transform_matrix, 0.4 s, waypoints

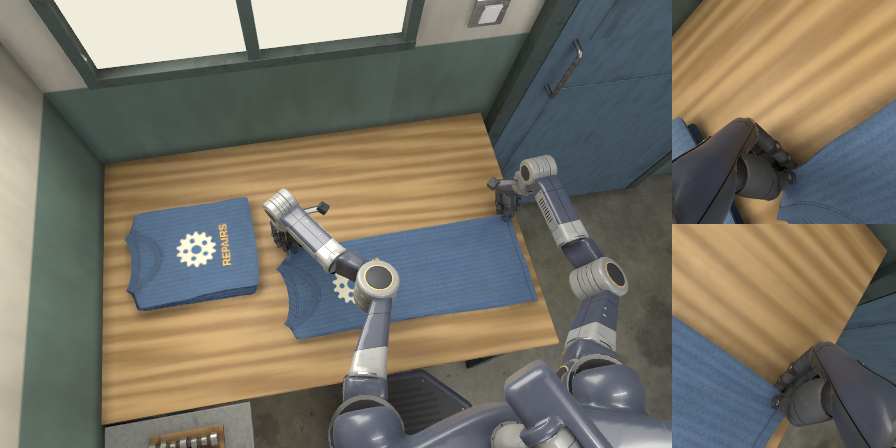R 588 -323 23, -54 -1 -84, 84 0 -54, 0, tips 15 37 124, 21 52 126, 3 52 126, -13 47 122, -28 49 109. L 586 289 24, -54 0 -84, -84 0 54, 0, tips 15 -39 125, 22 -51 126, 4 -50 126, -13 -47 122, -28 -49 109. Base. Camera 103 273 1314, 38 -8 -92, -16 -99 2
right matrix: -0.007 0.842 -0.540 0.588 1.000 0.004 -0.007 -0.323 -0.003 -0.540 -0.842 0.023; gripper: 0.000; thumb: 0.015 0.037 0.124; index: 0.021 0.052 0.126; middle: 0.003 0.052 0.126; ring: -0.013 0.047 0.122; little: -0.028 0.049 0.109
left matrix: 0.002 -0.839 -0.544 0.586 -1.000 -0.001 -0.002 0.289 0.001 0.544 -0.839 0.024; gripper: 0.000; thumb: 0.015 -0.039 0.125; index: 0.022 -0.051 0.126; middle: 0.004 -0.050 0.126; ring: -0.013 -0.047 0.122; little: -0.028 -0.049 0.109
base: 0.000 0.000 0.000

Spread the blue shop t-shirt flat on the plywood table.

right matrix: -0.007 0.842 -0.540 0.589 1.000 0.004 -0.005 -0.323 -0.002 -0.540 -0.842 0.024; thumb: 0.018 0.062 0.112; index: 0.020 0.041 0.121; middle: 0.004 0.048 0.122; ring: -0.014 0.054 0.123; little: -0.030 0.056 0.110
left matrix: 0.003 -0.838 -0.546 0.587 -1.000 -0.002 -0.003 0.289 0.001 0.546 -0.838 0.025; thumb: 0.019 -0.065 0.113; index: 0.020 -0.038 0.120; middle: 0.004 -0.047 0.122; ring: -0.014 -0.055 0.123; little: -0.030 -0.056 0.111
